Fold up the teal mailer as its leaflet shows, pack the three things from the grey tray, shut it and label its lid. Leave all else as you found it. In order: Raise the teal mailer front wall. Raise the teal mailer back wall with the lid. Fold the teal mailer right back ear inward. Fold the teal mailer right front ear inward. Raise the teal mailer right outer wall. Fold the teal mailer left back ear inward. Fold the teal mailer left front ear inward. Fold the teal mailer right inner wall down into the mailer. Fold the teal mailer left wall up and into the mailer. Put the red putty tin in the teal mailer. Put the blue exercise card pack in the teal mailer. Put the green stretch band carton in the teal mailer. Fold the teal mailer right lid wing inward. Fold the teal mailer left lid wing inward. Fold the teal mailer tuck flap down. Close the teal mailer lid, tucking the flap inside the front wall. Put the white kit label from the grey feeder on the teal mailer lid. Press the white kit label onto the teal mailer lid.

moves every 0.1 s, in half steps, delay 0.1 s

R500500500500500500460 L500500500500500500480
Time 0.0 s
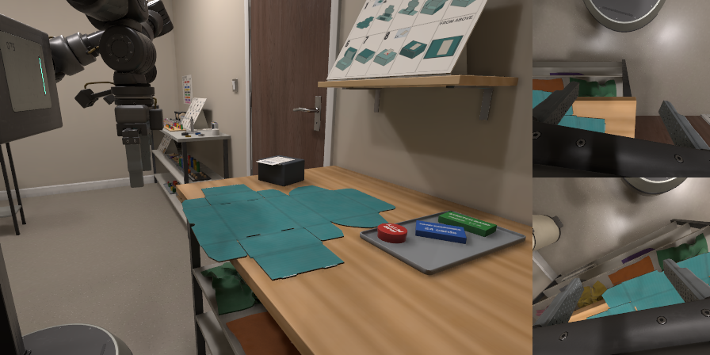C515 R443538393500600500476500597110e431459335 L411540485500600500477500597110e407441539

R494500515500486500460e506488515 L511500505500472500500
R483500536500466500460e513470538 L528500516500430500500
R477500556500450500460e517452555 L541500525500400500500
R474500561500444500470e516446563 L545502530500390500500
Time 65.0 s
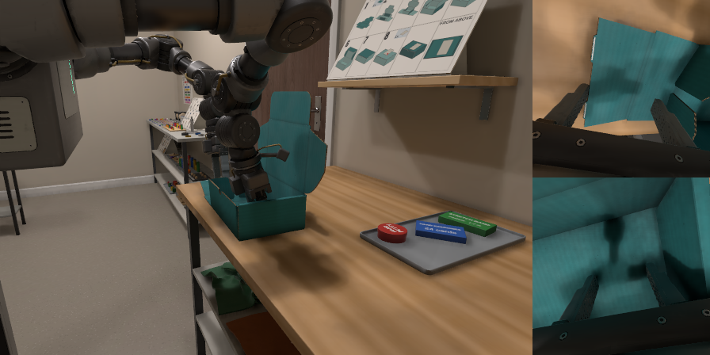C515 R498572423523597510539500408066e510470375 L466564485511596476539474412086e416468535

L513454479464500483500
L513460479467500486500
L513464479471500488500
L510474483479500491500
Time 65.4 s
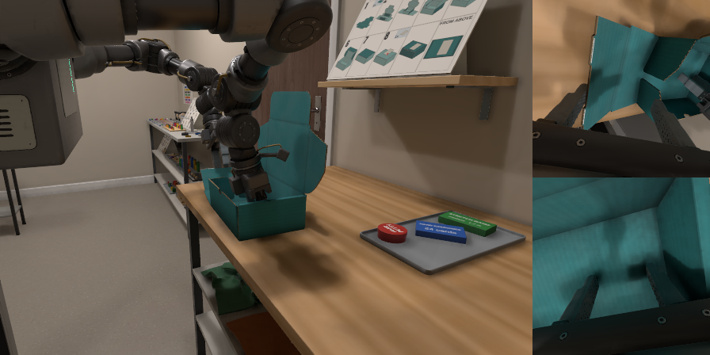C515 R498572423523597510539500408066e510470375 L468554481521586454535450421085e403470541

L507488491
hold
hold
hold
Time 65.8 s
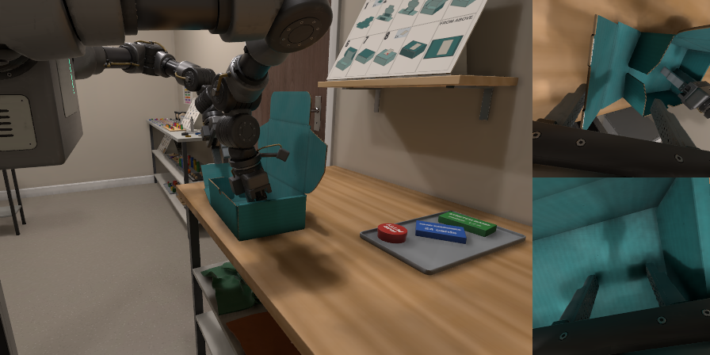C515 R498572423523597510539500408066e510470375 L469551479524581447533441426085e400472542

L516514470498500500500
L529520441494500497490
L530496437491502489500
L523466446489502478478
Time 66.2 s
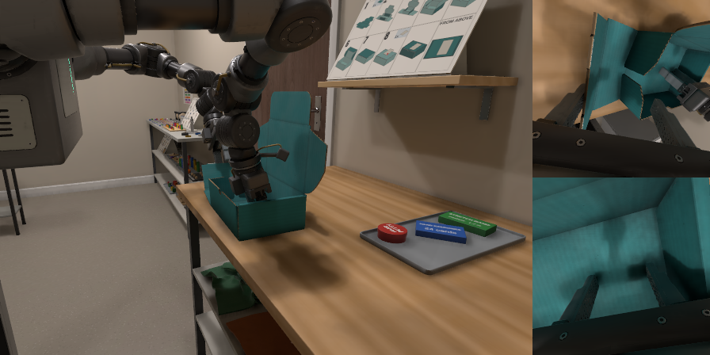C515 R498572423523597510539500408066e510470375 L472553472525580445532440427078e405474541

L518454452489500472500e485500506
L518464450491500475497e498504500
L523474446497502477500
L522482454502502482480
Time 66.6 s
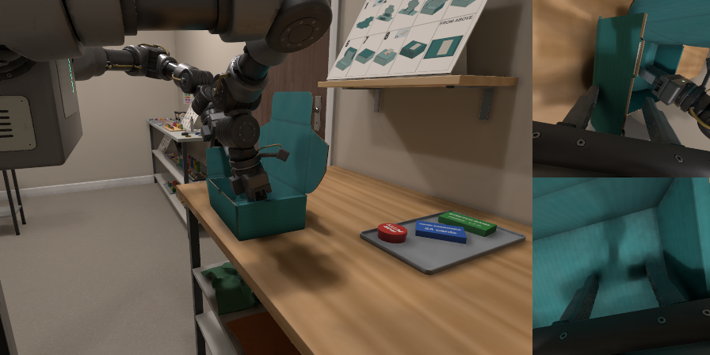C515 R498572423523597510539500408066e510470375 L476545461538571440520431431060e405475541

L499484510503500494500
L473480569500500504474
L461484604495500507500
L458492612495500507485
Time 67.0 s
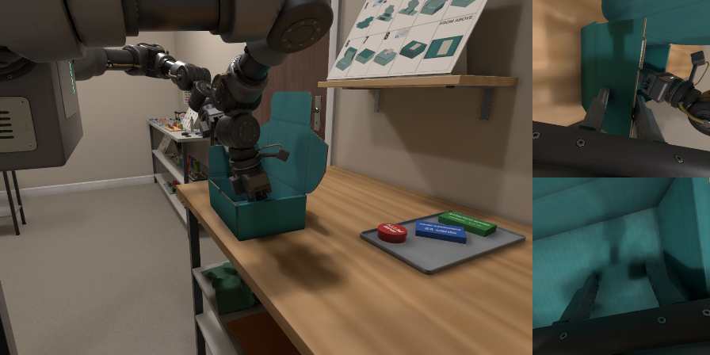C515 R498572423523597510539500408066e509470375 L475541463540570441517431429027e400474542

L456510609495500509500e417494518
L458524608495500511500e432500512
L462546598494500513500
L465566588494500513500
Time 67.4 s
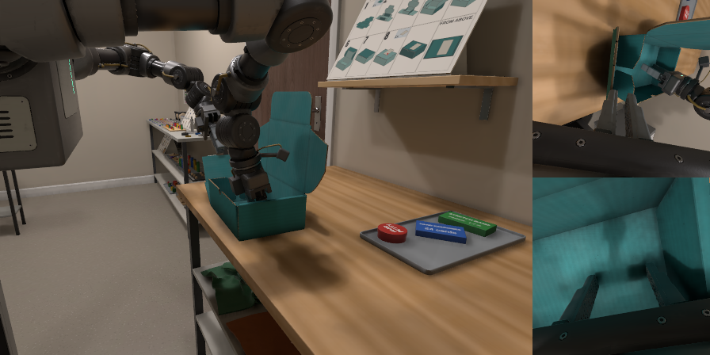C515 R498572423523597510539500408066e510470375 L466542486536570439521430432012e383473547

L476590564494500513500
L488602533496500514500
L502592498497500510500
L516564470500500504540
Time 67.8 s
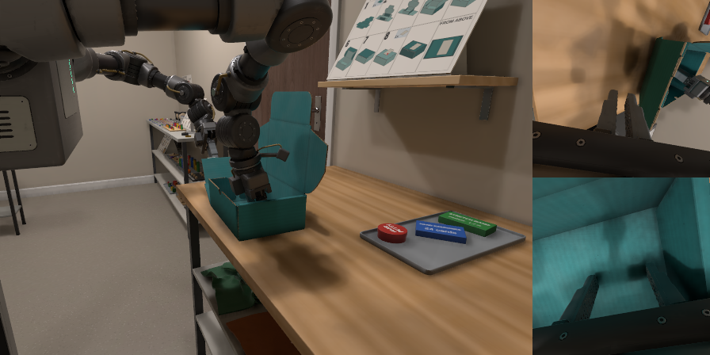C515 R498572423523597510539500408066e510470375 L460558499530570436527429435012e382480547

L532524437502500500540e547514492
L543490413502500498540e550500488
L547474417505498489536e539498493
L542470435511498477500e521500497
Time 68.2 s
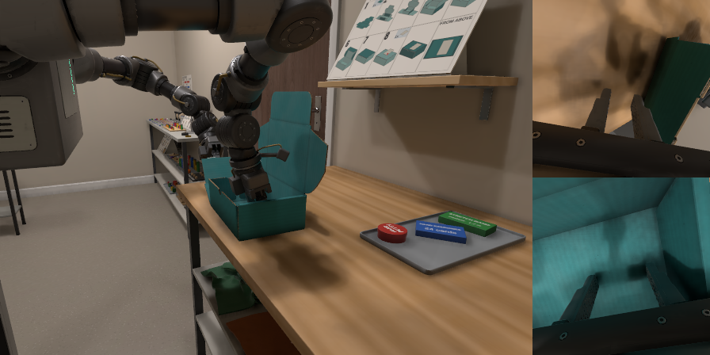C515 R498572423523597510539500408066e510470375 L465565487529571435528429435036e391484545

L541468447514500469500e515498496
L543466447514500467500e519500494
L544474437511500473500e533504490
L541480431506500481500e544510485
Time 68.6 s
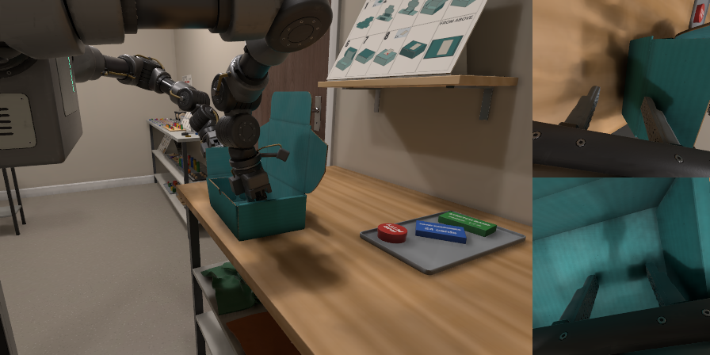C515 R498572423523597510539500408066e510470375 L474558475542569442515431429057e395483544

L537480432504500486500e551500482
L529482441503500492500e549500480
L522486450503500494500e540500483
R500520500 L521492458502500496494
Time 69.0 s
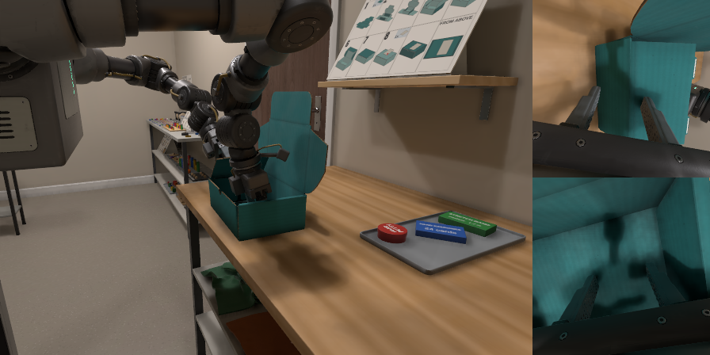C515 R498572423523597510539500408066e510470375 L481554461550567445508434426057e406484540

L515506476515494506500
L511512489529488514487
L508516499538486519500
L508520503540484519496
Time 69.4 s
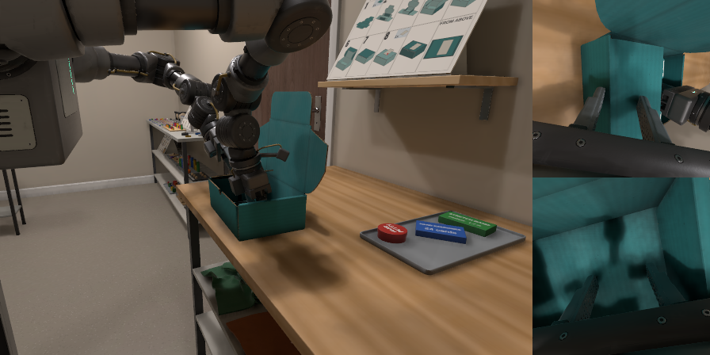C515 R498572423523597510539500408066e510470375 L483554457550574455512442420043e414480536

R500520500500500502500 L510526503542484519500e606434412
L510532503542484519497
L511540507542482519500
L515552508538482519497
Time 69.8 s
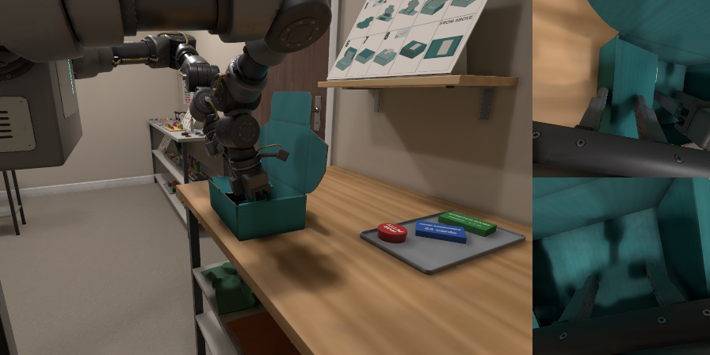C515 R498572423523597510539500408066e509470375 L484558457542590487529473408037e439465514

L515558510534484518500
L515562508530488516500
R500520500 L511546505519492508500
L505528505508496503466
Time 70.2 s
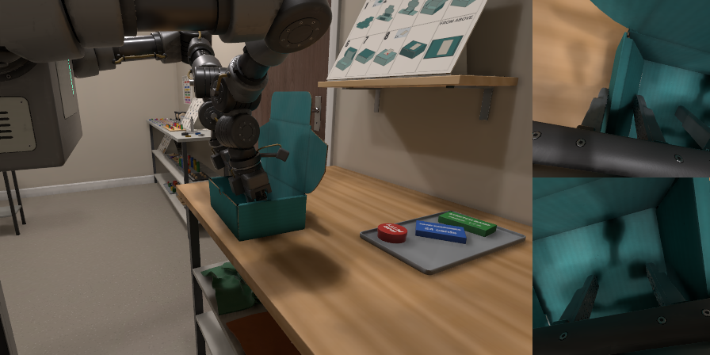C515 R498572423523597510539500408066e509470375 L485566458533594510539497408034e450466499

L501514510502498496500
L501506510503500494500
L501504512505500491500
L502502512507498491500
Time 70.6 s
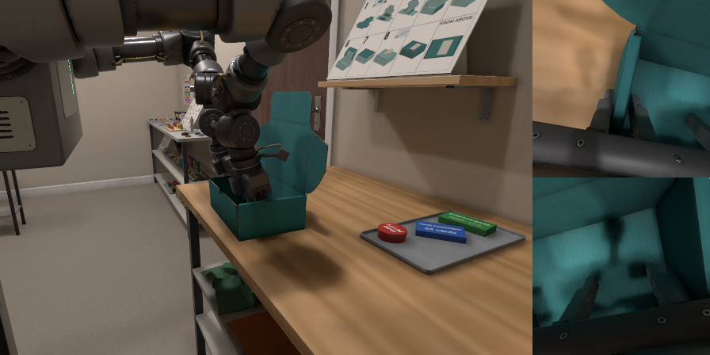C515 R498572423523597509539500408066e510470375 L485568460535593514540499408019e451467498

L505500505505500493500
hold
hold
L503512504500500496509
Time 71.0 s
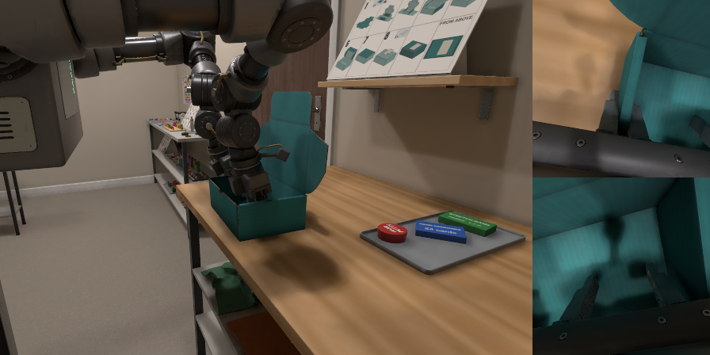C515 R498572423523597509539500408065e509470375 L485568461537591517540500408009e451467497

L503522504
L503532504
L503540504
L501542504
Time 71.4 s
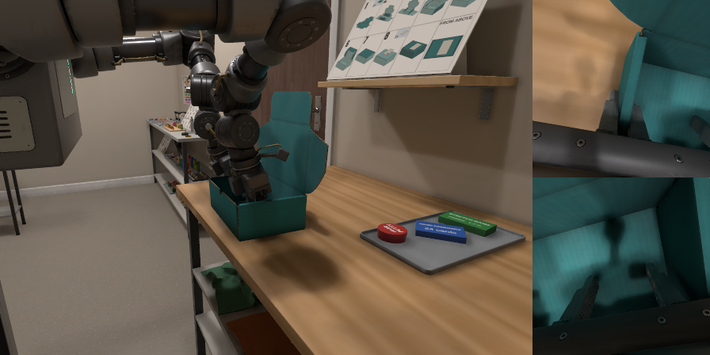C515 R498572423523597510539500408065e510470375 L485568461539591517540500408009e451468497

L503536504500498502509
hold
hold
hold
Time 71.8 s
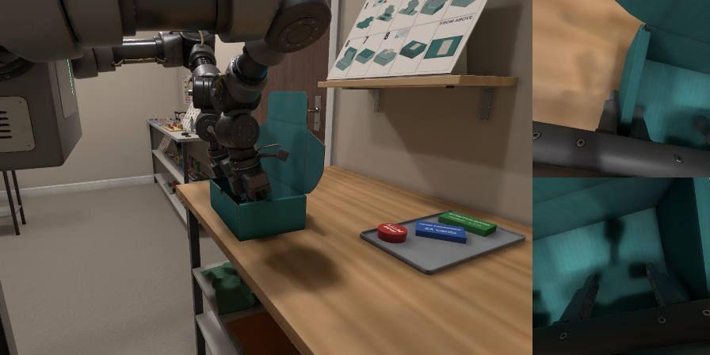C515 R498572423523597510539500408065e510470375 L485570461536592516540501408010e451469498

L507512507503500492525e505502491
L507498505
L503490504
L500486502503498494500
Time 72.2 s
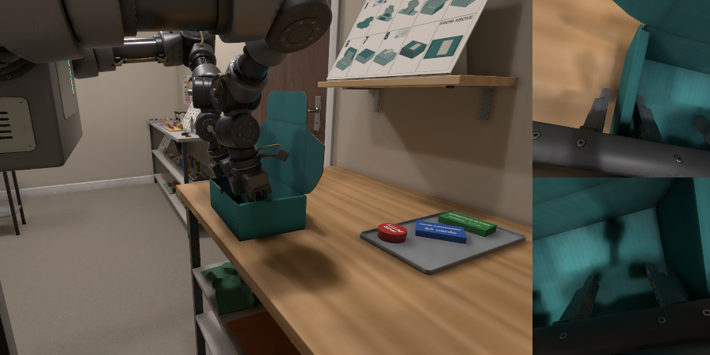C515 R498572423523597510539500408065e509470375 L485570461536592516540500408035e451468497

hold
hold
L502502502
hold
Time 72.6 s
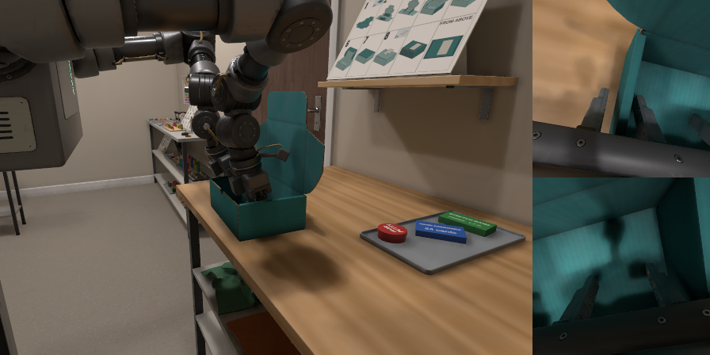C515 R498572423523597509539500408065e510470375 L484568461539591517541500409035e452466496

hold
R500488500 L485476494498500502500
R500456500 L469448486497500506500
R502428502 L458432483497500508500
R497416496 L456428482497500508500
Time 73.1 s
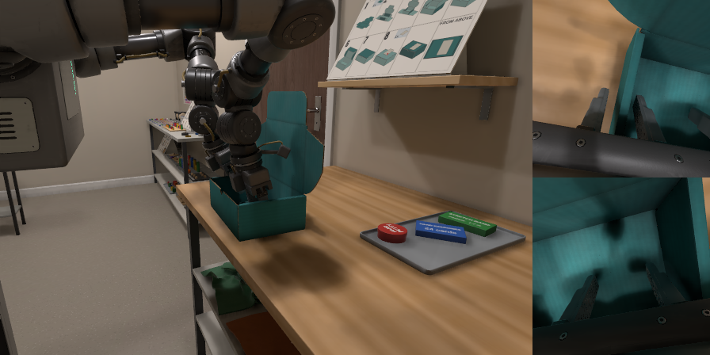C515 R498567423522597509539500408066e509464373 L481561459537592516540500409035e450458496

R498402471 L458424501497500506500
R503396444e500410432 L463422526e456426531
R519416410498500504500e509424396 L459438553500500504500e440438557
R533446383497500508504 L452462575500500504500e430466580
